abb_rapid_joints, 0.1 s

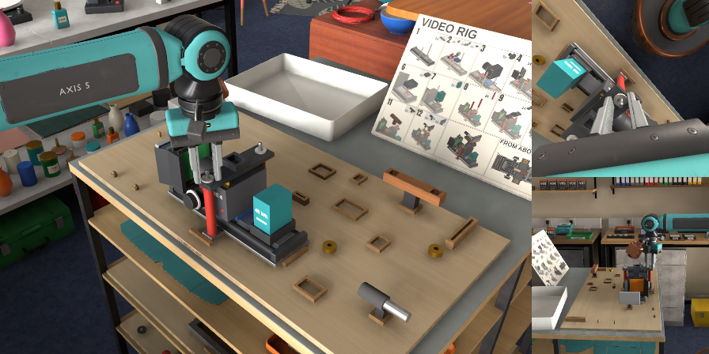R joints 25 -14 106 0 88 -68, 466 -190 153, 0 0 -100, -68 74 0, 24. Base. Camera -151 -637 665, 73 39 -57, 47 -88 -1
MoveAbsJ [25.1,-14.3,105.8,-0.1,88.4,-67.8], vmax, fine, tool0;
g_MoveTo 23.8;
Set_base [0.0,0.0,0.0];

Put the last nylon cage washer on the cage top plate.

MoveAbsJ [25.2,-14.2,105.9,0.0,88.4,-67.9], vmax, fine, tool0;
g_MoveTo 34.9;
